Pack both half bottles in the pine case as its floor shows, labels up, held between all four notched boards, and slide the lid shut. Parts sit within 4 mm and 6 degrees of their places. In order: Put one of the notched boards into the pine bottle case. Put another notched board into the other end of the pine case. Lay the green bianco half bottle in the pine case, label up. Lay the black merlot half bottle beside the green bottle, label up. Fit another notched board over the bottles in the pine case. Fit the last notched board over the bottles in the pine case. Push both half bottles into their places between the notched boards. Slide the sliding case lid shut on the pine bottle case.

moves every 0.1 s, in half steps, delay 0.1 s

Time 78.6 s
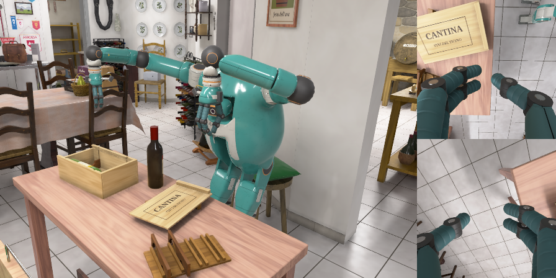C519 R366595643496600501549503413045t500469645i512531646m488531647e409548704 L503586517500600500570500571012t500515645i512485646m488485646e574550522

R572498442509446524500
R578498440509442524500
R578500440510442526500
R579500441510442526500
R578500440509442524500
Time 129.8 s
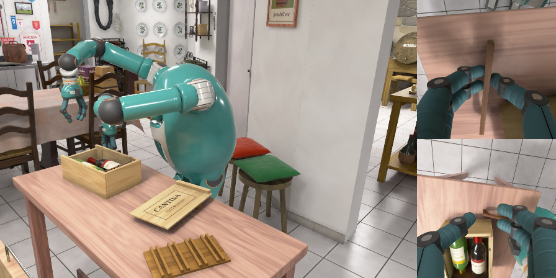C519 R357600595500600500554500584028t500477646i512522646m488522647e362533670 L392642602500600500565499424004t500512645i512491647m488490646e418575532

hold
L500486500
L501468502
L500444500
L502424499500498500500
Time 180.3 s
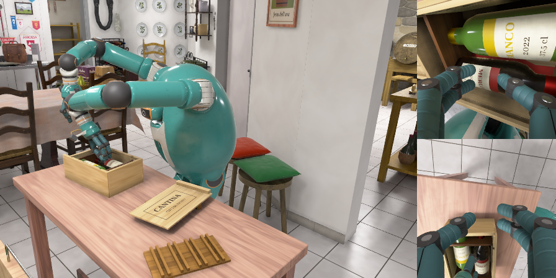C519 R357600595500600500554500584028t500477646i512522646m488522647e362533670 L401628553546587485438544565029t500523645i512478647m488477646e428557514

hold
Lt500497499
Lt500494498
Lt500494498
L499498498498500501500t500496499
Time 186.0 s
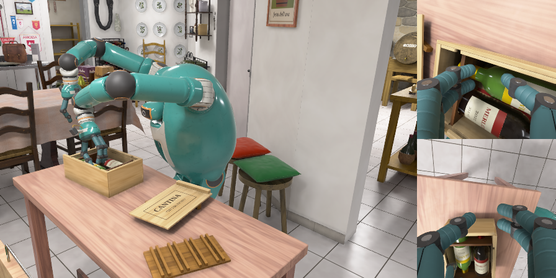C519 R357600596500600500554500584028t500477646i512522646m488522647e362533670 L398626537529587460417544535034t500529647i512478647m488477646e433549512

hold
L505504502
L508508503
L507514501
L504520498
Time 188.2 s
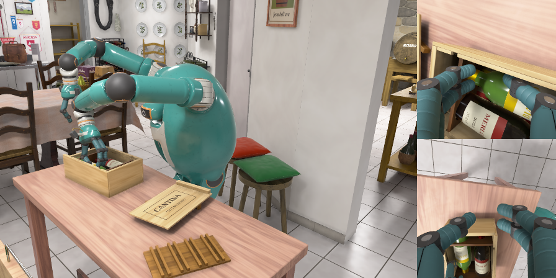C519 R357600595500600500554500584028t500477646i512522646m488522647e362533670 L399628536529587460417544535038t500533648i512478647m488477646e433550511

Lt500492498
Lt500492498
hold
L501500502
L507496510
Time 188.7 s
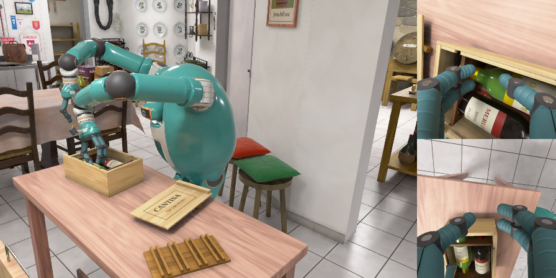C519 R357600595500600500554500584028t500477646i512522646m488522647e362533670 L398626537529587460417544535031t500525646i512478647m488477646e433549512

L513494518
L517496523
L519502526
L516508526
L513512518
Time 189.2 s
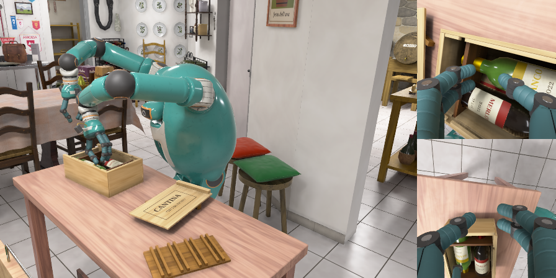C519 R357600596500600500554500584028t500477646i512522646m488522647e362533670 L402625541529587460417544535030t500525646i512478647m488477646e432548512

L509518509
L505522502
L503516501
L504512500
L506510499t500505502
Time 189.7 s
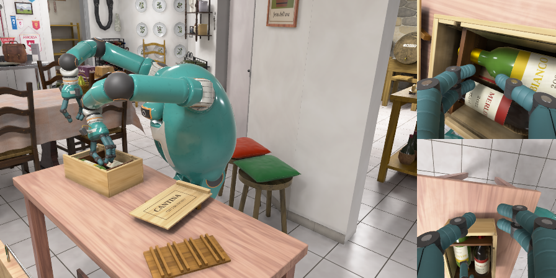C519 R357600596500600500554500584028t500477646i512522646m488522647e362533670 L404628544529587460417543535025t500520644i512478647m488477646e431550513

Lt500507503
L505502497t500508503
L504496498t500509503e503490501
L501488497t500509503
L497484499t500508502
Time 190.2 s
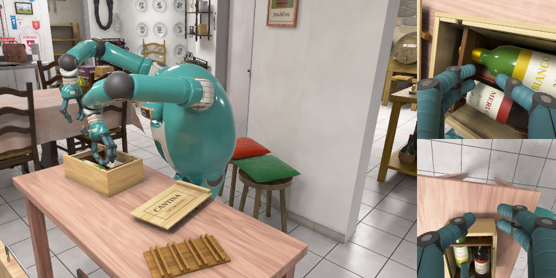C519 R357600596500600500554500584028t500477646i512522646m488522647e362533670 L405628544529587460417544535027t500522645i512478647m488477646e431549513

L497488499t500502500
Lt500497499
Lt500496499
hold
L498500501500502500500t500499499i500498500m500498500
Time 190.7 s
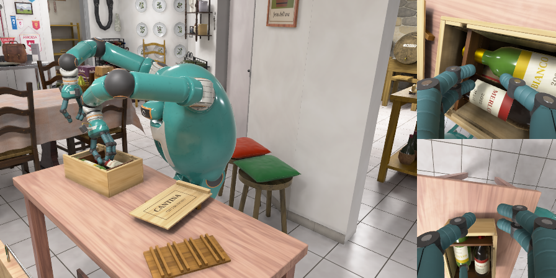C519 R357600595500600500554500584028t500477646i512522646m488522647e362532670 L404625544529587460417544535031t500526646i512478647m488477646e432548513

L495498503502512499500
L491496504503522496500m500499500
L488496508505530496500
L486496509507536497500
L486496509507538497500
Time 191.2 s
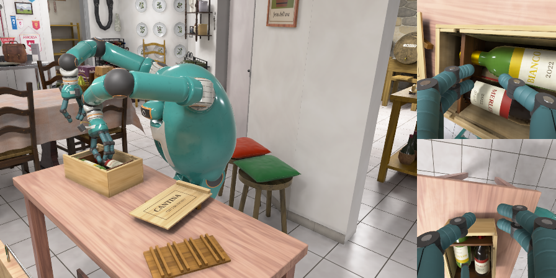C519 R357600595500600500554500584028t500477646i512522646m488522647e362532670 L402625545525587458424545548032t500525645i512476647m488476647e431547514

L485494507507538497500
L484494508506538495500
L484494508506536495500
L486496509506536495500
L485496507507538497500
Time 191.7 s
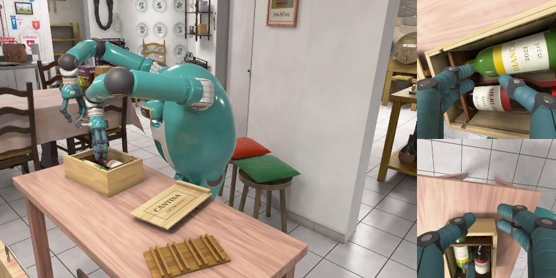C519 R357600596500600500554500584028t500477646i512522646m488522647e362532670 L398623547514589457448543574032t500525645i512476647m488476647e431546514

L485494507507538497500
L485496507507538497500
L485500507507536497500
L485502507506536495500
L486504509506538495500e505496496
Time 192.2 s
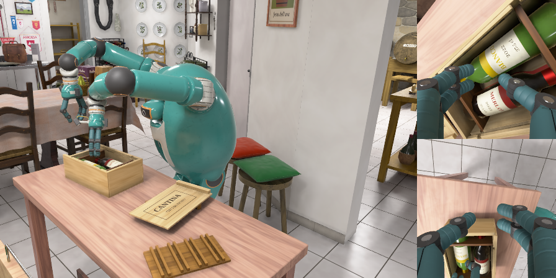C519 R357600596500600500554500584028t500477646i512522646m488522647e362532670 L394622550502592460479539590032t500525645i512476647m488476647e432546513

L486506509507538497500e506496495
L486506509507538497500
L487508506507538497500
L485508507507536497500
L485506507506536495500
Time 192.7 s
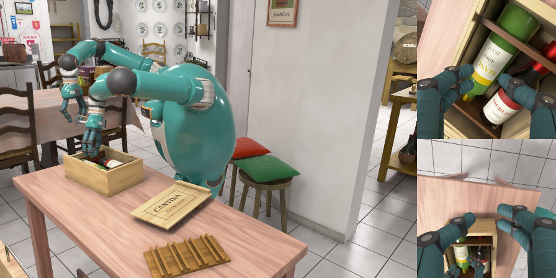C519 R357600596500600500554500584028t500477646i512522646m488522647e362532670 L390624552493594468514533593032t500525645i512476647m488476647e434546511

L486504509506538495500
L485506507507538497500
L485508507507536497500
L486510504505532497500
L489516501504522498500
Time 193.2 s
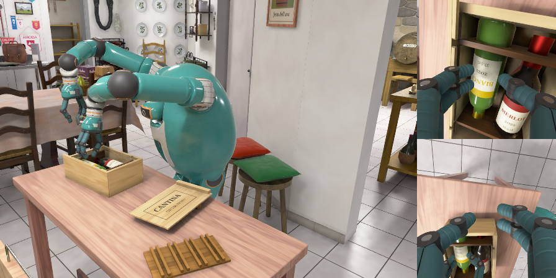C519 R357600595500600500554500584028t500477646i512522646m488522647e362532670 L386626554487597477547526584032t500525645i512476647m488476647e435548509

L493524499
L496518500
L497506499500500500500
hold
hold
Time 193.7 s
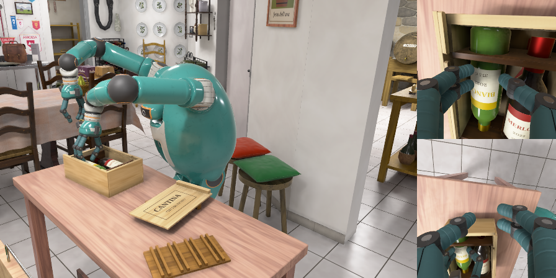C519 R357600595500600500554500584028t500477646i512522646m488522647e362532670 L384630554486597480555524580032t500525645i512476647m488476647e435551508

L500506500
L501512502
L498514501
L499512498498502501500
L502508499494500505500
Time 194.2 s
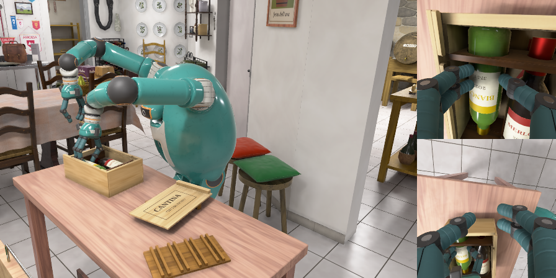C519 R357600596500600500554500584028t500477646i512522646m488522647e362532670 L384632554486597480555524580032t500525645i512476647m488476647e435552509

L507504501487500510500
L510504502483500510500t500501501
L510504502483500510500
L506504499490500507500
L502502499
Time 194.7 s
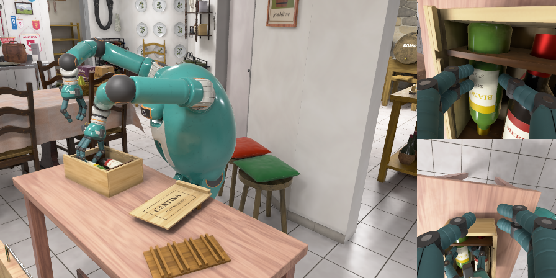C519 R357600596500600500554500584028t500477646i512522646m488522647e362532670 L385633555478592469553538576032t500525645i512475647m488476647e433552511

L503494501
L504488503t500502500
L499486503505500496500t500501500
L497486504508500494500
Lt500499500e504490498
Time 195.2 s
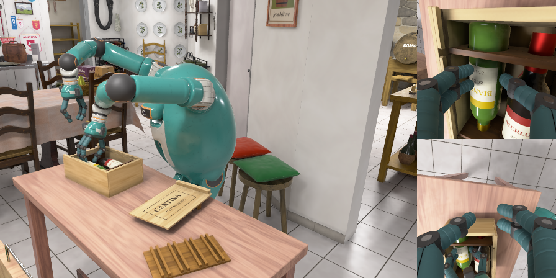C519 R357600596500600500554500584028t500477646i512522646m488522647e362532670 L386630555479593470554536576034t500526646i512475647m488476647e433551511

hold
L500500500
hold
Lt500504500i500496500m500496500
L496500502
L495504503
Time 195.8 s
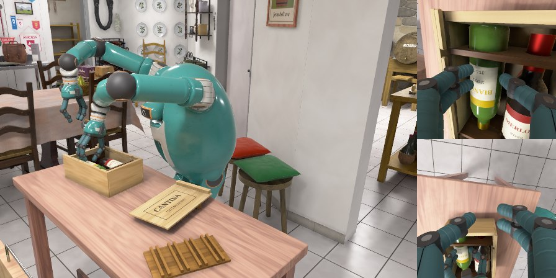C519 R357600595500600500554500584028t500477646i512522646m488522647e362532670 L386630555480594472554535577036t500527646i512474647m488474647e433549511

L493508503
L494512501t500499500i500501500m500501500
L494516496t500495499i500504499m500503499
L495518494t500498500i500502500m500502500
L498512496t500496499i500504499m500503499
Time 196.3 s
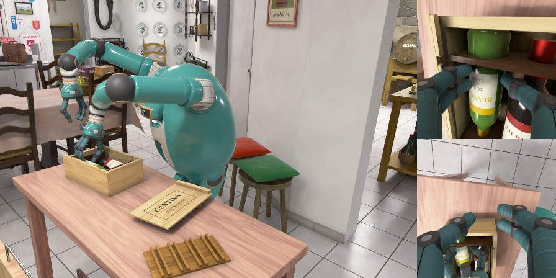C519 R357600596500600500554500584028t500477646i512522646m488522647e362532670 L384633555480594472554535577036t500527645i512473647m488473646e432551512

L499506498t500501500i500500501m500500501
L502506495i500501500
L504506494t500502501i500501500
L506506493498500501500i500501500
L508506494
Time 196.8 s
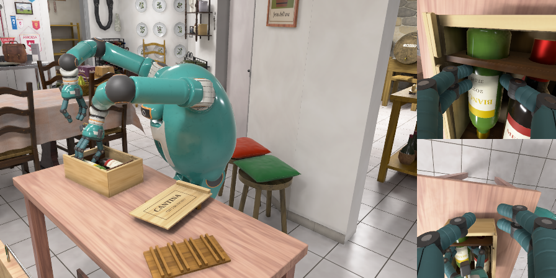C519 R357600596500600500554500584028t500477646i512522646m488522647e362532670 L384633555479594472554535577036t500527645i512474647m488474647e432552511

Lm500501500
L504506494
hold
Lm500501499
L503506496497500499500t500502501
L505508496493500503500
L505508497487498506500
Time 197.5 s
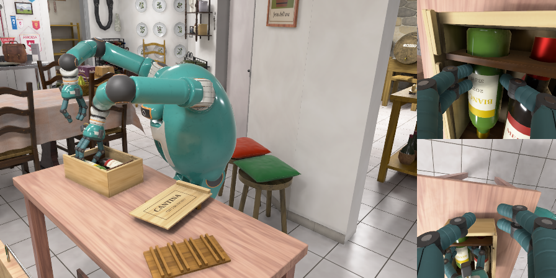C519 R357600596500600500554500584028t500477646i512522646m488522647e362532670 L384633555479593471554536576036t500527645i512474647m488474646e432552511

L507508497485498507500
L505508497488500508500
L504508498494500505500
Lm500501500
L501506497497500499500
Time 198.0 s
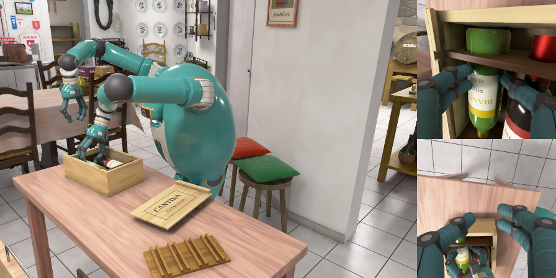C519 R357600596500600500554500584028t500477646i512522646m488522647e362532670 L385634555473589463551546573036t500527646i512474647m488474646e430552514

hold
hold
hold
hold
Li500501499
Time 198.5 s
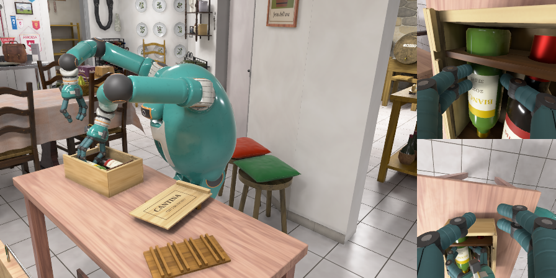C519 R357600596500600500554500584028t500477646i512522646m488522647e362532670 L385634555473589462551546572036t500527646i512474647m488474646e430552514

Lt500501500
Lm500501501
L501502497
L502498499500498500500
L503492501i500501500
L504486505502500499500i500501501
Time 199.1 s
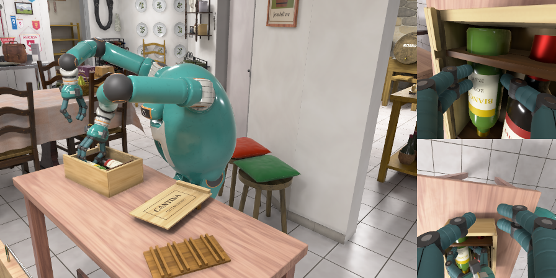C519 R357600596500600500554500584028t500477646i512522646m488522647e362532670 L385633555473589462551546573037t500528646i512474646m488474647e430552514

L508480507504500498500t500499500i500500501
L513474505506500495500
L523476498513500490500m500499499
L535482490524500485500
L545488483530500479500
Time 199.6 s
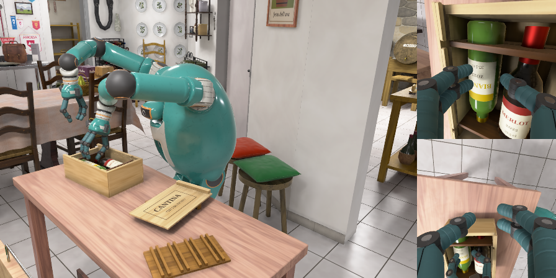C519 R357600596500600500554500584028t500477646i512522646m488522647e362532670 L390628556478593469553538576036t500527646i512474647m488474647e433548512

L549488482532500479500
L549492482530500479500
L547496483530502479500
L546502481532502479500
L546504481532500479500e557510467
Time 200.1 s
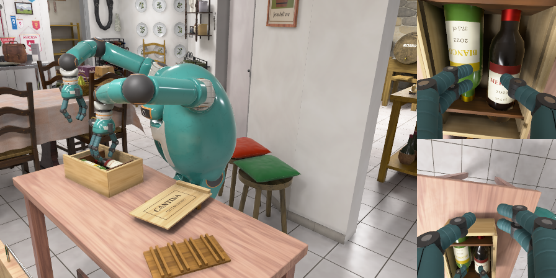C519 R357600596500600500554500584028t500477646i512522646m488522647e362532670 L403625552497600498557504582036t500527646i512474647m488474646e449549498

L546508481529500478500e552510474
L544510482527500478500
L534514488522500485500
L521524497512500492500
L510520502
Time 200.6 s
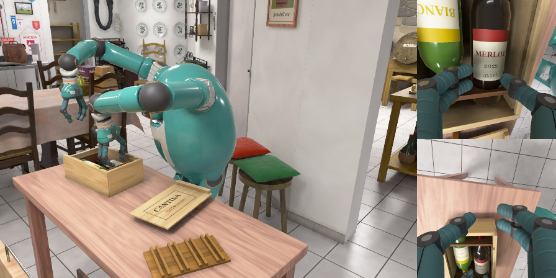C519 R357600595500600500554500584028t500477646i512522646m488522647e362532670 L415628548514597522555474579036t500527646i512474647m488474646e463553491

L504510503
hold
hold
L500504500
L501510502502500499500t500497500i500502500m500503500
L502514504t500496499i500503499m500502500
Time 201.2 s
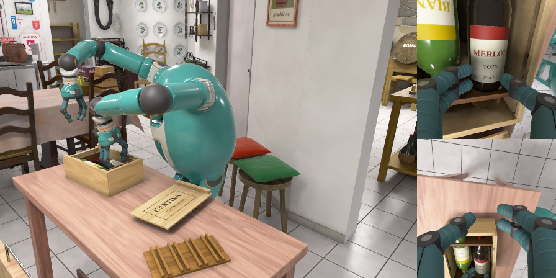C519 R357600595500600500554500584028t500477646i512522646m488522647e362532670 L415630548515596522555474579036t500527646i512474647m488474646e463554490

L501514502t500498500i500502500m500502500
L501510502t500497499i500503499m500502500
L501508502t500500501i500501500m500501500
L502506504498500501500
L501506506495500503500m500501501
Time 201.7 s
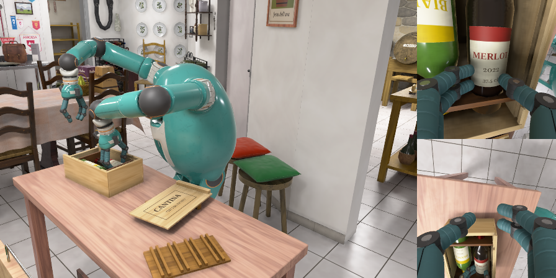C519 R357600596500600500554500584028t500477646i512522646m488522647e362532670 L415633549515596523555473579031t500525645i512477646m488476646e463556490

L499506507491500504500i500500501
L497506508492500506500
L498506505495500504500t500499500
hold
hold
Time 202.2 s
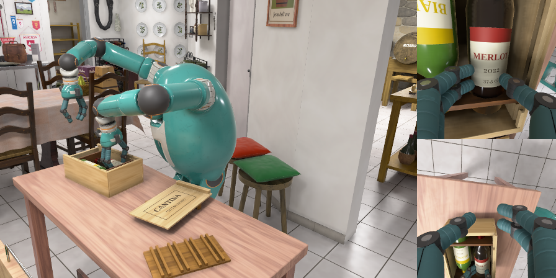C519 R357600595500600500554500584028t500477646i512522646m488522647e362532670 L415632550512598517556479580032t500525646i512476647m488476647e462555491

L500502500498500501500
L502496499
L501488497t500499499
L499482498
L496476497
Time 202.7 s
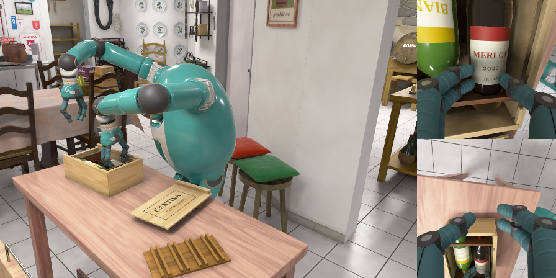C519 R357600596500600500554500584028t500477646i512522646m488522647e362532670 L415631549511598516556480580031t500525645i512476647m488477647e462554491

L495470498498500501500
L488456499495500503500t500500501
L485446500492500506500e495464509
L481440502490500507500e493460510
L479440503488500508500e487462515
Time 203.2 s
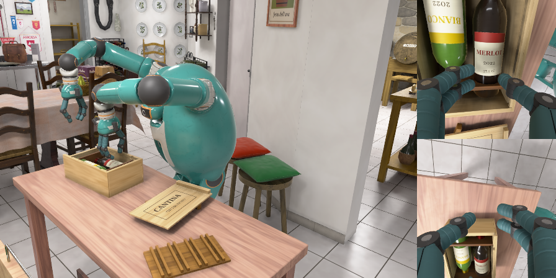C519 R357600595500600500554500584028t500477646i512522646m488522647e362532670 L412619549508599512556486581031t500524646i512476647m488477647e462548492

L482452504490500507500
L487466501494500505500
L496484500
hold
hold
